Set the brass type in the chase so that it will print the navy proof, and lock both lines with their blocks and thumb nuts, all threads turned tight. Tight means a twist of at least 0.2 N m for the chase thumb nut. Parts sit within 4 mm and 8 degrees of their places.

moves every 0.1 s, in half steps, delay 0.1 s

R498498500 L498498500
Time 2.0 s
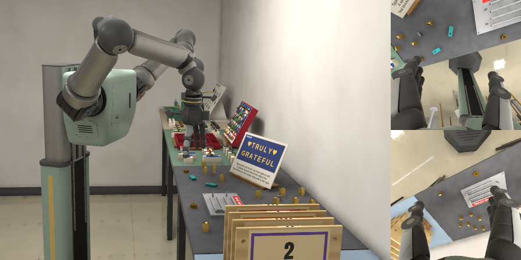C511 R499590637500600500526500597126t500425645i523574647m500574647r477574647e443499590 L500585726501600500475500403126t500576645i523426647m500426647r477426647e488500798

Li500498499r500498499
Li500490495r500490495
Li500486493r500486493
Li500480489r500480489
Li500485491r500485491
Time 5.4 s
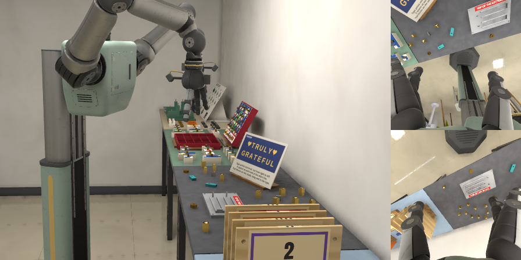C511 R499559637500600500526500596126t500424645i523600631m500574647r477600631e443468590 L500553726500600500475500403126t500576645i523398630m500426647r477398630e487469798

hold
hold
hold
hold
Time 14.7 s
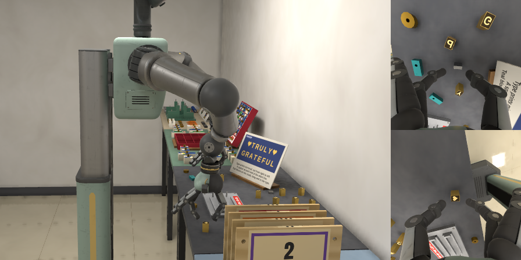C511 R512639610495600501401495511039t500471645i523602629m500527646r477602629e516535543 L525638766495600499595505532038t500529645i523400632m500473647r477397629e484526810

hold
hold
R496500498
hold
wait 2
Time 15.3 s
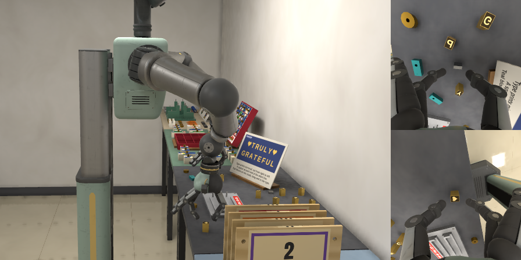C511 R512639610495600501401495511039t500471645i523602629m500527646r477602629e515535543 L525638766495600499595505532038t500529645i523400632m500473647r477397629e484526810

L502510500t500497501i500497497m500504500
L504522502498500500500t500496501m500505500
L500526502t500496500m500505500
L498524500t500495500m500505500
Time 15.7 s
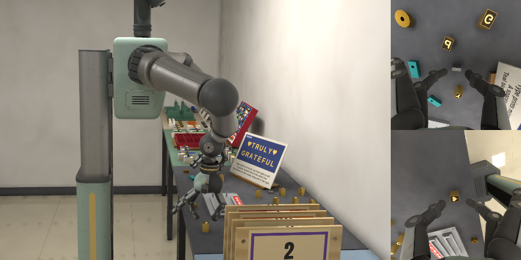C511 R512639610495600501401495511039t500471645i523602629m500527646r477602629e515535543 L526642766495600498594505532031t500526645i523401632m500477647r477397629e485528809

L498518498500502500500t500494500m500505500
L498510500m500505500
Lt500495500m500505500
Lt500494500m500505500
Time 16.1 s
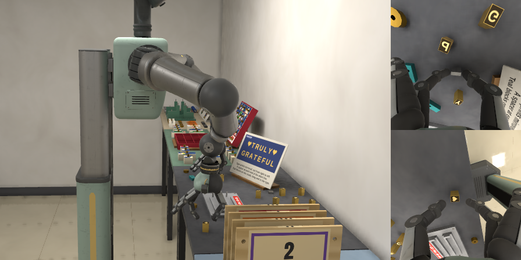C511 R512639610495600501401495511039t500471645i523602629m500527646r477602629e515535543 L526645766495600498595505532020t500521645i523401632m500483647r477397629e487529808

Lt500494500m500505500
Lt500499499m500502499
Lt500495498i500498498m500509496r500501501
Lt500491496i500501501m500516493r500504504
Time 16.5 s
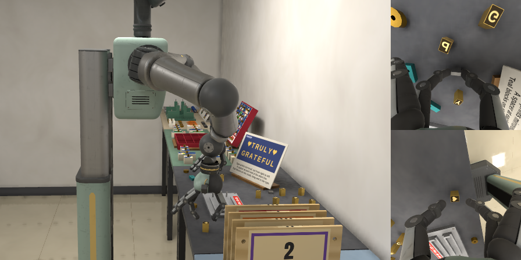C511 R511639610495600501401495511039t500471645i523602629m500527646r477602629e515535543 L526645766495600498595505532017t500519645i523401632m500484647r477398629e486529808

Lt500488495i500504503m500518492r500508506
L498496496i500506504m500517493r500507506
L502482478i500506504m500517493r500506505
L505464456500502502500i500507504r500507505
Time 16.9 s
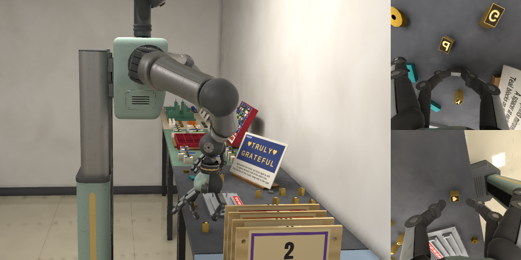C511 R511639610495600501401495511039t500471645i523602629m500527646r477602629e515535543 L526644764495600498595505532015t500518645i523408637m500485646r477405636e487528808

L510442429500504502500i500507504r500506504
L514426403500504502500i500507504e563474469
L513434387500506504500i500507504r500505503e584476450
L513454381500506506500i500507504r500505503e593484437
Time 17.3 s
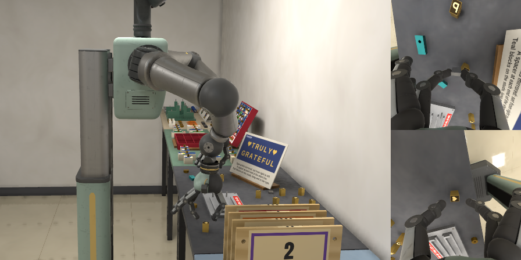C511 R511639610495600501401495511039t500471645i523602629m500527646r477602629e515535543 L529630745493600498596507528015t500518645i523415642m500485646r477411640e500524801

L513476379498506504500i500507503r500505503e594500423
L513492379498506504500e591510413
L513498379498506504500e586512404
L513500379498508504500e576514400
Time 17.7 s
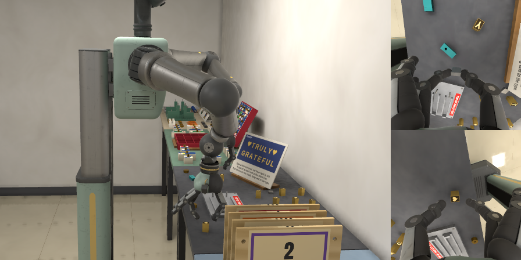C511 R512639609495600501401495511039t500471645i523602629m500527646r477602629e515535543 L531627722490599498596510524015t500518645i523422645m500485646r477416643e515524788

L514498377498508504500e568514393
L514498377498506502500e559514390
L511500381498506502500e549510389
L513498381498506504500e541496383
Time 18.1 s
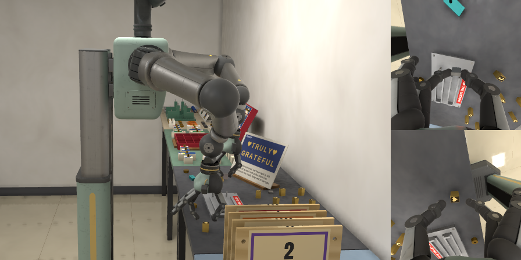C511 R512639609495600501401495511039t500471645i523602629m500527646r477602629e515535543 L535628695487599498597513519015t500518645i523423645m500485646r477416643e531527765

L513498381498506504500e534490378
L513500383498506502500e524496377
L511508390500506502500
L510516400498506502500
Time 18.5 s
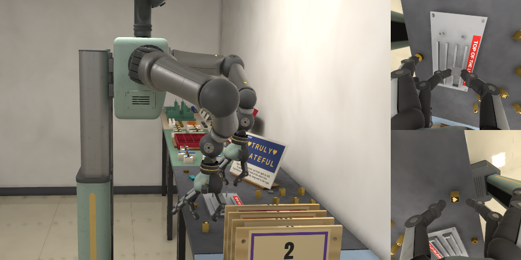C511 R512639609495600501401495511039t500471645i523602629m500527646r477602629e516535543 L539628665484599498598516514015t500518645i523423645m500485646r477416643e538527732

R498498502498498500500 L508520422498504502500
L506518448
L502510476498502500500
L498502496
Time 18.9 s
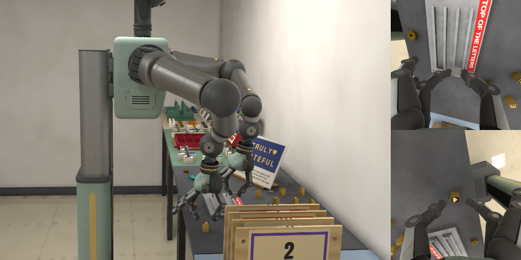C511 R512639609495600500401495510039t500471645i523602629m500527646r477602629e516535543 L540632652482598498598518512015t500518645i523423645m500485646r477416643e537530719

hold
hold
hold
hold
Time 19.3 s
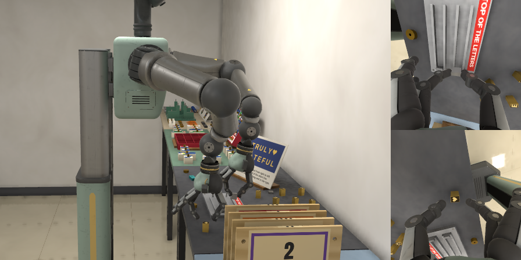C511 R512639609495600500401495510039t500471645i523602629m500527646r477602629e516535543 L540632653483598498598518511015t500518645i523423645m500485646r477416643e537531719

hold
L498498504
hold
hold
hold
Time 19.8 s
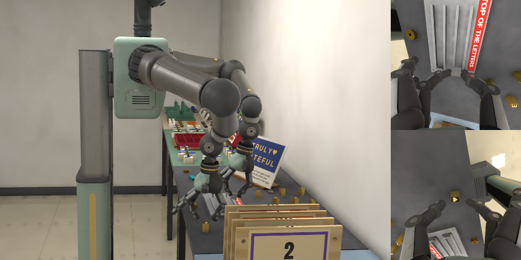C511 R512639609495600500401495510039t500471645i523602629m500527646r477602629e516535543 L540632653483598498598518511015t500518645i523423645m500485646r477416643e538531719

R498508504500504500500t500503500m500497500 L499518490502500498500
R498520504500506500500t500504500m500496500 L498534480504502498500
R498524502t500504500m500496500 L497532482504502500500
R500522500t500504500m500496500 L499522490
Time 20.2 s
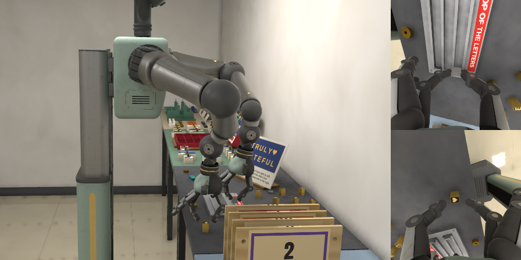C511 R512641610495600500401495512035t500473645i523602629m500525646r477602629e517536544 L540636651483599499598517511015t500518645i523422645m500485646r477416643e537533715

R498516502t500504500m500496500 L498512500
R498508504t500504500m500496500 L498506502
Rt500504500m500496500 L502504502
Rt500504500m500496500 L502504500500500498500
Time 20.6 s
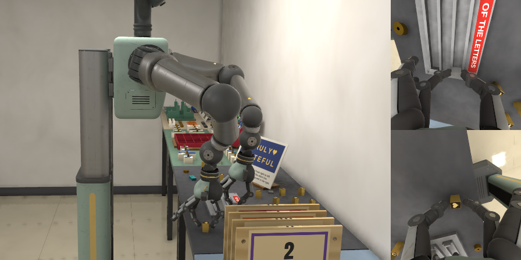C511 R512645610495600500401495512025t500478644i523602629m500520646r477602629e517538544 L540640649483599500598517511015t500518645i523422645m500485646r477416643e536535712

Rt500504500m500496500 L496504498501500490500
Rt500504500m500496500 L492506497501500482500
Rt500504500m500496500 L492506497501500482500
Rt500501500m500498499 L494504496501500488500
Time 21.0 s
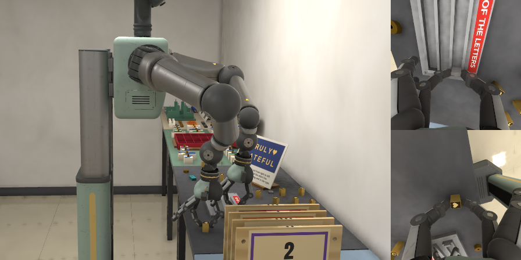C511 R512645610495600500401495513018t500481645i523602629m500517647r477602629e517538544 L540642648491600501599509511015t500517644i523422645m500485646r477416643e535536711

Rt500505498i500497502m500491496r500497502 L496502498500500494500
R498500502t500509497i500494505m500485494r500494505
Rt500511496i500494505m500483493r500494505
Ri500494505r500494505
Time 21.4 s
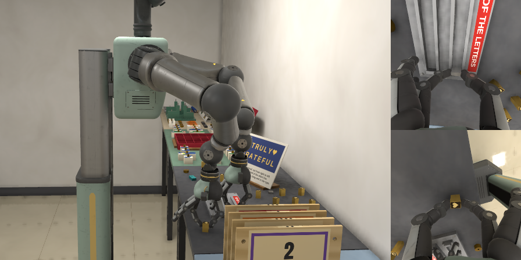C511 R512645610495600500401495512015t500482645i523598632m500515646r477598632e517538544 L540642648495600502599504511015t500517644i523422645m500485646r477416643e535536711

Rt500511496i500494505r500494505
Ri500493505r500493505
Ri500493504r500493504
Ri500493504r500493504
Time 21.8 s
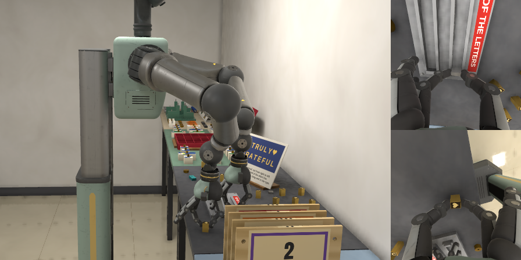C511 R512645610495600500401495512015t500483644i523591638m500515646r477591638e517538544 L540642648495600502599505511015t500517644i523422645m500485646r477416643e535536711

Ri500493504r500493504
Ri500493504r500493504
hold
Ri500495502r500495502
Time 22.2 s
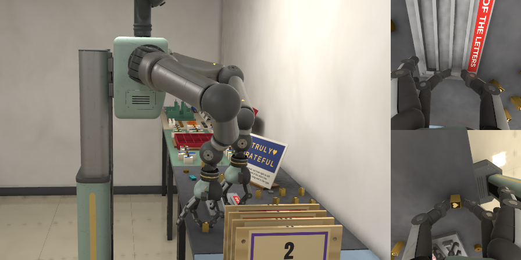C511 R512645610495600500401495512015t500483644i523584642m500515646r477584642e517538544 L540642648495600502599505511015t500517644i523422645m500485646r477416643e535536711

R498490502 Lt500494498m500509497
R498478502 L498500502500498500500t500499500m500501500
R500462502 Lt500501500m500499500
R500446502 L498500502500500500500t500501500
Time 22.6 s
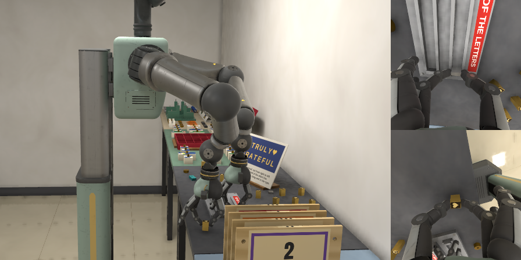C511 R512643610495600500401495513015t500483644i523579645m500515646r477579645e517537544 L540642648495600502599505512016t500518645i523422645m500485646r477416643e535536711

R498444504 L498498502t500501500m500499500
R496456502 L498496502t500501500i500498499m500498500r500499499
R498472502 L498486502t500505500i500497499m500494500r500498499
R498486502 L500474502t500510500i500486493m500491500r500490493
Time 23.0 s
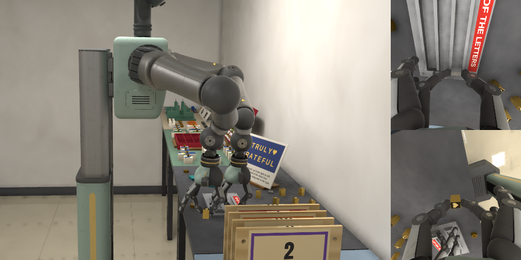C511 R512632610495600500401495513015t500483644i523579645m500515646r477579645e516532542 L540642648495600502599505512020t500520645i523422644m500482646r477416643e535535711

R505496512 L499468514500498500500i500483491m500491500r500488492
R516498531500496502500e540498531 L495472534500492500500t500506500i500484490r500488492
R532498557500492504500e564498555 L493480562500482500500i500489492r500490492e513486563
R548498582502488506500e578502576 L493490590498474500500r500493494e509492589
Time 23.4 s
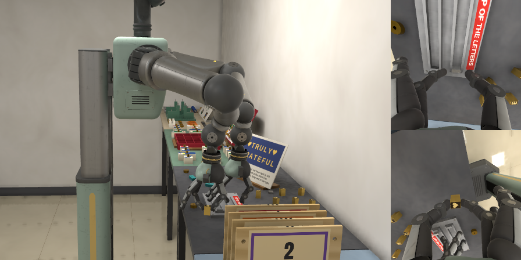C511 R513631612494600500401494511015t500483644i523579645m500515646r477579645e520532546 L540636651495600502599505514037t500528645i523405636m500474646r477405635e537532715

R556498601501484508500e585496599 L489498610498468500500e506496609
R562498609499482508500e587482615 L487500621500464500500i500497497
R564498607499482508500e573482616 L486498625500462500500i500497497
R558500601499484508500e554494606 L486498625500462500500
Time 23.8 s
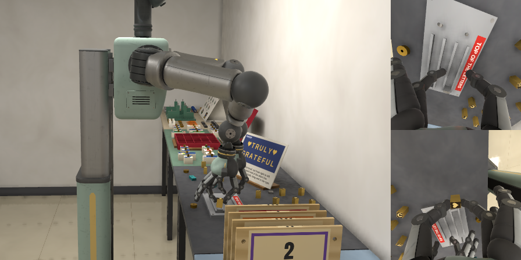C511 R528632636488599499401488498015t500483644i523579645m500515646r477579645e542530573 L538635677495600499592504540039t500529645i523400632m500473646r477398630e537530746

R547500586502486506500e537502591 L486498625500462502500i500496496
R535502563502490504500 L486498623500462502500
R521502538500494502500 L486498625502462500500
R507500515500498500500 L486498625502464500500
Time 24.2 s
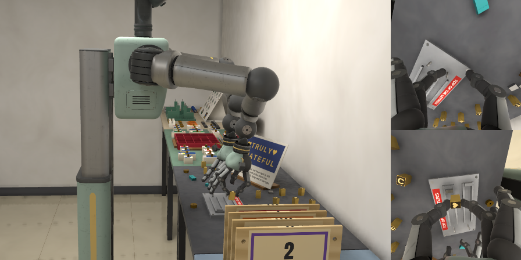C511 R537632652483598498402483489015t500483644i523579645m500515646r477579645e548530589 L535635704496600497576505565039t500529645i523400632m500473646r477398630e526529773

L486498623500464500500
L488500625500462500500
L488500623502462500500e413486588
L486498625502462500500e410484575
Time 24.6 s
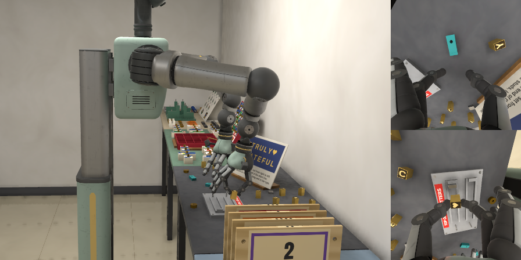C511 R538632653483598498402483489015t500483644i523579645m500515646r477579645e548530589 L533635728497600496558505582039t500529645i523400632m500473646r477398630e512528791

L487498621500462500500e405490567
L489498621500462500500e403490559
L486498623502464498500
R498498498 L486498623502462498500
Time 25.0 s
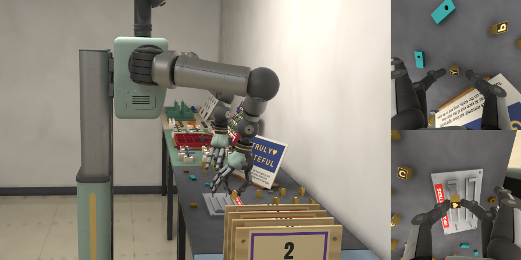C511 R538632653483599498402483489015t500483644i523579645m500515646r477579645e548530589 L530635759498600495528506596039t500529645i523400632m500473646r477398630e484525810

L489502617502464500500
L489504610502466500500
L491506592502472500500
L493508568500478500500
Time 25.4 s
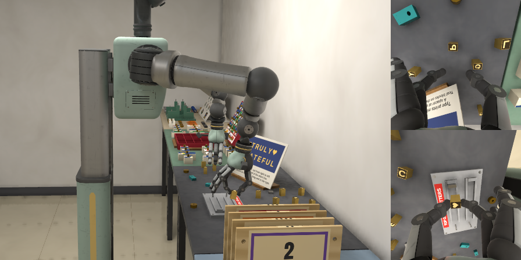C511 R538632654483599498402483489015t500483644i523579645m500515646r477579645e548530589 L528636785500600495501505600039t500529645i523400632m500473646r477398630e470525814

L495506542502486500500
L495502516
Rt500511495i500499501m500485494r500499501
hold
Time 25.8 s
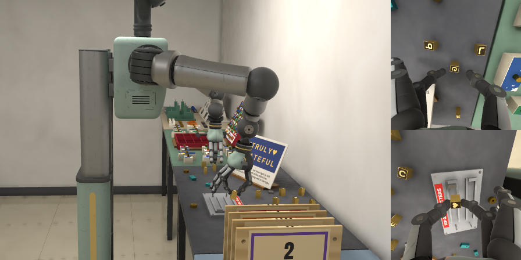C511 R538632653483599498402483489015t500483644i523579645m500515646r477579645e548530589 L527638793500600495493505600039t500529645i523400632m500473646r477398630e467525815

hold
hold
hold
R498498496 L500496494
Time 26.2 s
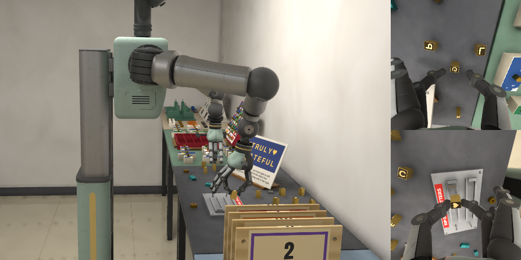C511 R538632653483599498402483489015t500483644i523578645m500515646r477578645e548530589 L527638793500600495493505600039t500529645i523400632m500473646r477398630e467525815

hold
hold
L498498498
hold
R498500496 L498500498t500498500i500497497m500501500
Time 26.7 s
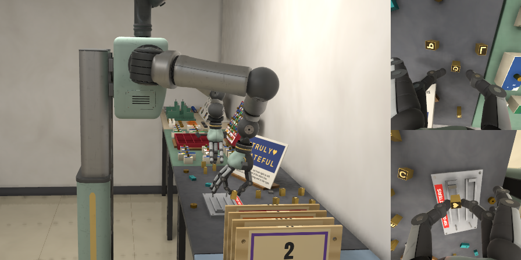C511 R538632653483599498402483489015t500483644i523578645m500515646r477578645e548530589 L527637792500600495493505600039t500529645i523400632m500473646r477398630e468525815

R501516492 L498508496498502498500t500495500m500505500
R501534488498502502500 L500518496498504498500t500495500
R501534490 L500524498t500495500i500497497m500505500
R500524496 L500524498t500495500m500505500e520504496
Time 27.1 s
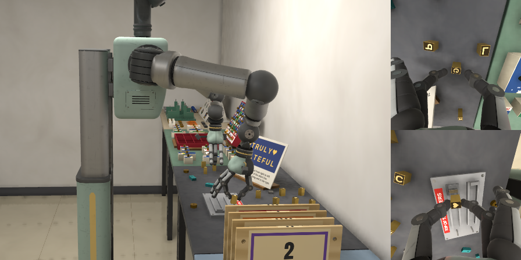C511 R538637652482598497402482490015t500483644i523578645m500515646r477578645e548532589 L528640792501600494495506600031t500525645i523401632m500477646r477398630e468526814

R498514498 L498518498t500495500m500505500e520502496
R498506498 L498508498t500495500m500505500
R500502498 L496502498t500495500m500505500
R502504498502500498500 Lt500495500m500505500
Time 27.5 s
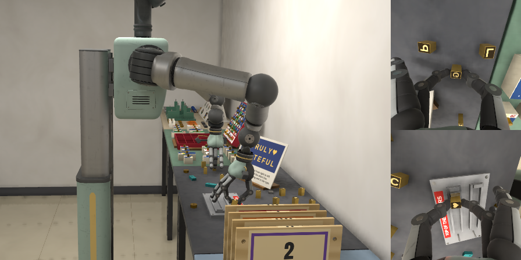C511 R539640652482598497402482490015t500483644i523578645m500515646r477578645e548535589 L528644792501600494495506600020t500520645i523401632m500482646r477398630e471527814

R498506498503500492500 L498498498t500499500m500505500
R494508496501500486500 Lt500497499i500497497m500505498
R494506494501500484500 Lt500492497i500499499m500512495r500505504
R495504492501500488500 Lt500488495i500503502m500517492r500506505
